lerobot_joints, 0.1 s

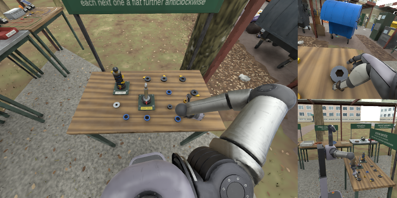R joints 116 61 20 127 54 94 37, 339 -377 34, 45 -40 -80, -67 -74 0, 46, tips 13 -1 105, 13 79 106, 5 37 62, -9 34 55. Torso joints 817. Base. Head -11 57. Camera 120 -16 627, 54 -10 -84, -19 -98 0
{"j1.pos": 116.4, "j2.pos": 61.0, "j3.pos": 19.6, "j4.pos": 126.5, "j5.pos": 53.8, "j6.pos": 93.9, "j7.pos": 37.0, "grip.pos": 57, "thumb_x.pos": 12.8, "thumb_y.pos": -1.3, "thumb_z.pos": 105.2, "index_x.pos": 13.0, "index_y.pos": 78.6, "index_z.pos": 106.0, "middle_x.pos": 5.0, "middle_y.pos": 36.6, "middle_z.pos": 61.8, "ring_x.pos": -8.5, "ring_y.pos": 34.1, "ring_z.pos": 55.1, "t1.pos": 817.1, "forward.pos": 0.0, "left.pos": 0.0, "turn_left.pos": 0.0, "pan.pos": -11.0, "tilt.pos": 56.6}

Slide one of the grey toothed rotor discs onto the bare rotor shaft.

{"j1.pos": 114.0, "j2.pos": 59.9, "j3.pos": 20.2, "j4.pos": 123.8, "j5.pos": 53.3, "j6.pos": 91.7, "j7.pos": 37.0, "grip.pos": 61, "thumb_x.pos": 12.9, "thumb_y.pos": -3.0, "thumb_z.pos": 104.6, "index_x.pos": 13.0, "index_y.pos": 81.6, "index_z.pos": 105.0, "middle_x.pos": 4.9, "middle_y.pos": 36.6, "middle_z.pos": 62.8, "ring_x.pos": -8.5, "ring_y.pos": 33.1, "ring_z.pos": 55.6, "t1.pos": 817.1, "forward.pos": -0.1, "left.pos": 0.2, "turn_left.pos": 0.0, "pan.pos": -11.1, "tilt.pos": 56.5}
